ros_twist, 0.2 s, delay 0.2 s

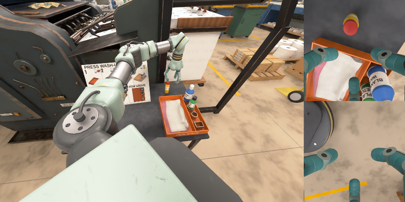R 302 -353 202, 0 -1 -100, 8 -100 1, 55, tips 0 -35 146, 31 18 146, -31 18 146. L 580 410 161, -1 0 -100, 97 26 -1, 54, tips 0 35 146, 30 -17 147, -30 -18 147. Base. Head 49 48. Camera 77 59 597, 44 50 -75, 75 -66 0

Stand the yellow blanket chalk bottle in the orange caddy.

right_twist: {linear: {x: 0.000, y: 0.000, z: 0.000}, angular: {x: 0.00, y: 0.00, z: 0.00}}
right_gripper: {position: 0.055}
right_thumb: {thumb_x: 0.000, thumb_y: 0.000, thumb_z: 0.000}
right_index: {index_x: 0.000, index_y: 0.000, index_z: 0.000}
right_middle: {middle_x: 0.000, middle_y: 0.000, middle_z: 0.000}
left_twist: {linear: {x: 0.000, y: 0.010, z: -0.005}, angular: {x: 0.00, y: 0.00, z: 0.00}}
left_gripper: {position: 0.054}
left_thumb: {thumb_x: 0.000, thumb_y: 0.000, thumb_z: 0.000}
left_index: {index_x: 0.000, index_y: 0.000, index_z: 0.000}
left_middle: {middle_x: 0.000, middle_y: 0.000, middle_z: 0.000}
cmd_vel: {linear: {x: 0.000, y: 0.000}, angular: {z: 0.00}}
head: {pan: 0.00, tilt: 0.00}
